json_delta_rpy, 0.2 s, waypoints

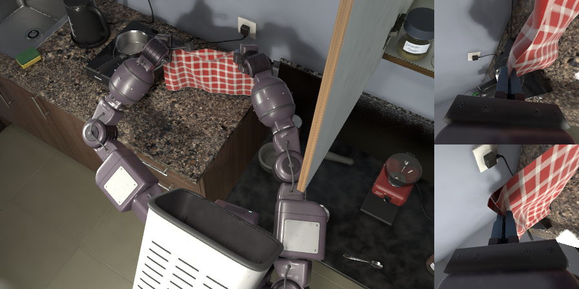R 882 301 1190, 53 68 -51, -51 -22 -83, 3. L 780 548 1188, 70 30 -64, -59 -25 -77, 2. Camera -91 -282 2383, 43 32 -85, 54 -84 -5

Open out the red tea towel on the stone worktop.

{"right": {"position": {"x": 0.3, "y": -0.2, "z": -0.6}, "grip": 0.01}, "left": {"position": {"x": 0.0, "y": 0.1, "z": -0.5}, "rotation": {"roll": 0.0, "pitch": 0.1, "yaw": 0.1}, "grip": 0.00}}
